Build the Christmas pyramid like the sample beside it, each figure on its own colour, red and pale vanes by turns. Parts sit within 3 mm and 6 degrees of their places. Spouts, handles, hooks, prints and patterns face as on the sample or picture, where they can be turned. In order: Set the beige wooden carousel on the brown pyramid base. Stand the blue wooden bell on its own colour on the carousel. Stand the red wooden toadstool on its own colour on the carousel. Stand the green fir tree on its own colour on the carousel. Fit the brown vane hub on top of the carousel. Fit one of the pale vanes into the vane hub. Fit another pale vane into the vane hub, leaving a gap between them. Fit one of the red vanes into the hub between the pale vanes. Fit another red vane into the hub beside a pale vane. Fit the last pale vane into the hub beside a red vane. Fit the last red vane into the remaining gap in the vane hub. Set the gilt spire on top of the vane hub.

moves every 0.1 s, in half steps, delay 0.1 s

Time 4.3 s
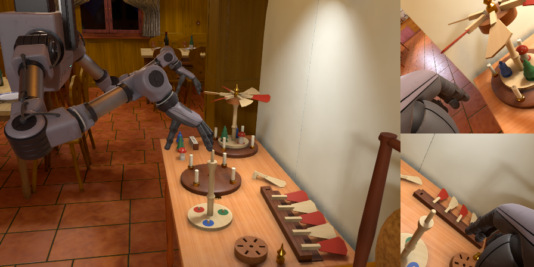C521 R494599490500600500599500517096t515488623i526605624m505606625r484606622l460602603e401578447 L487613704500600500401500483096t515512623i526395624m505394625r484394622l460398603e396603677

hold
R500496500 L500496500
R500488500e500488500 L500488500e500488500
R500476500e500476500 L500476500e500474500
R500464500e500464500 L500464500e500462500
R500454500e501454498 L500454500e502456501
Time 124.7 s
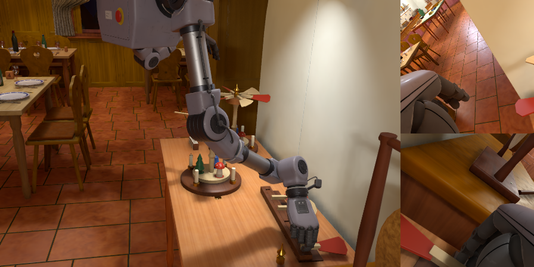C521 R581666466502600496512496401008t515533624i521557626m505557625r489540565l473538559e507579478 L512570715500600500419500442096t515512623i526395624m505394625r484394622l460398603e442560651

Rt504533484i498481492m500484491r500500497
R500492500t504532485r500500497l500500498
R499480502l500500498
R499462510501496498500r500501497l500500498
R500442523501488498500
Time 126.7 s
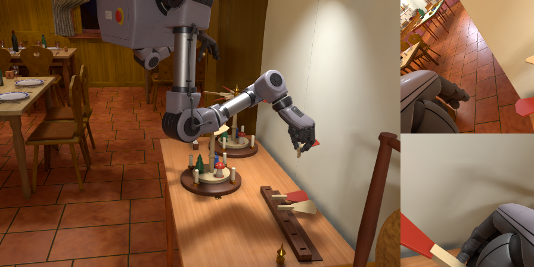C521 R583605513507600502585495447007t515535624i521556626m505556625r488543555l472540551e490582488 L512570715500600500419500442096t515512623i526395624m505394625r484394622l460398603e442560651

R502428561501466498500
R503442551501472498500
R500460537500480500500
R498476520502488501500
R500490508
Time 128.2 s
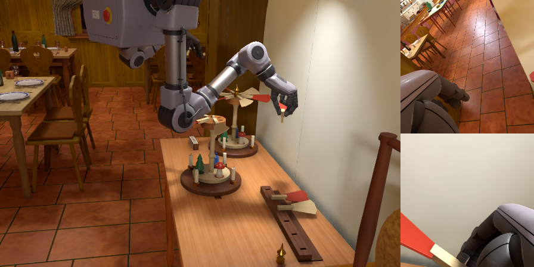C521 R570587543507600505598494481007t515535624i521556626m505556625r488543555l472540551e482583512 L486570723500600500423500436096t515512623i526395624m505394625r484394622l460398603e421560654

B460554549
B461553548
B462551547
B465547543
B470541538
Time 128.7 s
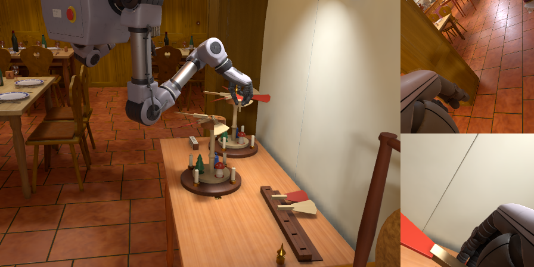C521 R536587572506600506600494498007t515535624i521556626m505556625r488543555l472540551e454583527 L422570735500600500435500424096t515512623i526395624m505394625r484394622l460398603e370560656

B476533530
B484523521
B491512511
hold
hold
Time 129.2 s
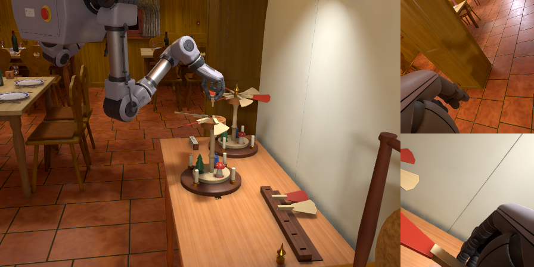C521 R514587586506600507600494508007t515535624i521556626m505556625r488543555l472540551e437583533 L385570737500600500443500418096t515512623i526395624m505394625r484394622l460398603e341560653

hold
hold
hold
R499510504500496500500
R497524510500492500500
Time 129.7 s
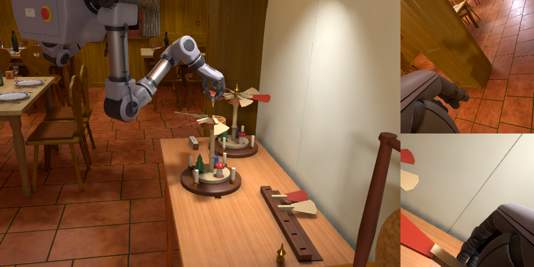C521 R515587585506600507600494507007t515535624i521556626m505556625r488543555l472540551e438583532 L386570737500600500443500418096t515512623i526395624m505394625r484394622l460398603e342560653

R495538517500488500500
R496546522502484499500
R497544520502486499500
R497532512500490500500
R498514508500494500500
